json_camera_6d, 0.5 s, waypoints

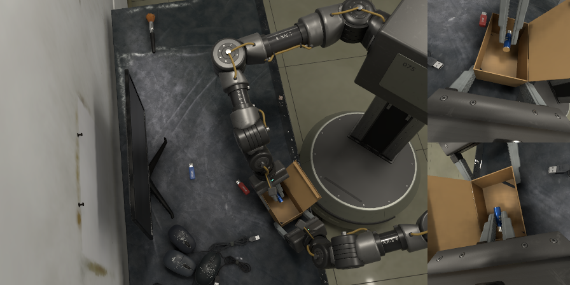R 203 168 1442, 38 63 68, -85 53 -2, 13. L 242 242 1439, -38 -35 86, 86 -49 18, 85. Camera 1445, -3 -39 -92
{"right": {"position": [0.203, 0.168, 1.442], "rotation": [0.372, 0.565, -0.737, -0.849, 0.528, -0.024], "gripper": 0.013}, "left": {"position": [0.242, 0.242, 1.439], "rotation": [-0.354, -0.800, -0.485, 0.855, -0.487, 0.177], "gripper": 0.085}}

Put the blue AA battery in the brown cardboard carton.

{"right": {"position": [0.204, 0.177, 1.464], "rotation": [0.370, 0.565, -0.738, -0.851, 0.525, -0.025], "gripper": 0.008}, "left": {"position": [0.242, 0.242, 1.439], "rotation": [-0.354, -0.800, -0.484, 0.855, -0.487, 0.179], "gripper": 0.081}}
